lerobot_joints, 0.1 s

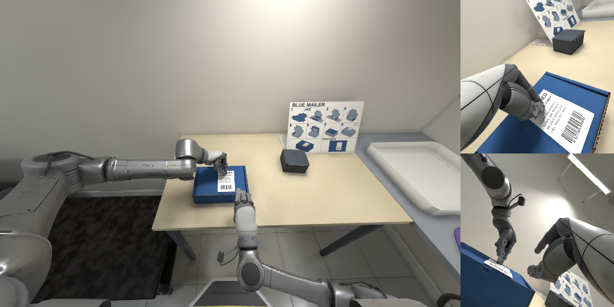R joints 6 26 -71 112 -91 -73 96, 433 -31 138, 91 4 -41, 41 1 91, 16, tips 15 28 134, 16 73 135, 7 47 80, -11 44 71. L joints 57 49 -80 114 43 -39 64, 580 27 92, -18 -29 -94, -84 54 -1, 0, tips 18 -45 133, 18 -54 135, 7 -49 68, -11 -47 60. Torso joints 765. Base. Head 0 45. Camera 134 0 666, 71 0 -71, 0 -100 0
{"right_j1.pos": 5.5, "right_j2.pos": 25.7, "right_j3.pos": -71.2, "right_j4.pos": 111.6, "right_j5.pos": -91.1, "right_j6.pos": -72.6, "right_j7.pos": 96.0, "right_grip.pos": 16, "right_thumb_x.pos": 14.8, "right_thumb_y.pos": 27.7, "right_thumb_z.pos": 134.5, "right_index_x.pos": 16.1, "right_index_y.pos": 73.5, "right_index_z.pos": 135.3, "right_middle_x.pos": 6.7, "right_middle_y.pos": 47.2, "right_middle_z.pos": 80.2, "right_ring_x.pos": -10.7, "right_ring_y.pos": 43.5, "right_ring_z.pos": 71.4, "left_j1.pos": 57.2, "left_j2.pos": 48.8, "left_j3.pos": -79.7, "left_j4.pos": 113.6, "left_j5.pos": 43.0, "left_j6.pos": -39.4, "left_j7.pos": 64.5, "left_grip.pos": 0, "left_thumb_x.pos": 17.7, "left_thumb_y.pos": -45.3, "left_thumb_z.pos": 133.5, "left_index_x.pos": 18.4, "left_index_y.pos": -54.1, "left_index_z.pos": 135.3, "left_middle_x.pos": 7.1, "left_middle_y.pos": -48.6, "left_middle_z.pos": 67.7, "left_ring_x.pos": -11.1, "left_ring_y.pos": -46.8, "left_ring_z.pos": 60.1, "t1.pos": 764.8, "forward.pos": 0.0, "left.pos": 0.0, "turn_left.pos": 0.0, "pan.pos": 0.0, "tilt.pos": 45.0}

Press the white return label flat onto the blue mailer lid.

{"right_j1.pos": 4.7, "right_j2.pos": 29.0, "right_j3.pos": -70.5, "right_j4.pos": 114.6, "right_j5.pos": -89.9, "right_j6.pos": -72.2, "right_j7.pos": 96.1, "right_grip.pos": 20, "right_thumb_x.pos": 14.4, "right_thumb_y.pos": 26.2, "right_thumb_z.pos": 134.5, "right_index_x.pos": 16.2, "right_index_y.pos": 75.0, "right_index_z.pos": 135.3, "right_middle_x.pos": 6.8, "right_middle_y.pos": 47.3, "right_middle_z.pos": 79.8, "right_ring_x.pos": -10.8, "right_ring_y.pos": 43.5, "right_ring_z.pos": 71.5, "left_j1.pos": 56.9, "left_j2.pos": 48.6, "left_j3.pos": -79.8, "left_j4.pos": 113.1, "left_j5.pos": 42.7, "left_j6.pos": -39.3, "left_j7.pos": 64.4, "left_grip.pos": 0, "left_thumb_x.pos": 22.5, "left_thumb_y.pos": -83.4, "left_thumb_z.pos": 111.9, "left_index_x.pos": 26.3, "left_index_y.pos": -15.0, "left_index_z.pos": 110.5, "left_middle_x.pos": 7.1, "left_middle_y.pos": -48.2, "left_middle_z.pos": 67.9, "left_ring_x.pos": -11.0, "left_ring_y.pos": -46.6, "left_ring_z.pos": 60.1, "t1.pos": 764.5, "forward.pos": 0.0, "left.pos": -0.1, "turn_left.pos": 0.0, "pan.pos": 0.0, "tilt.pos": 44.9}
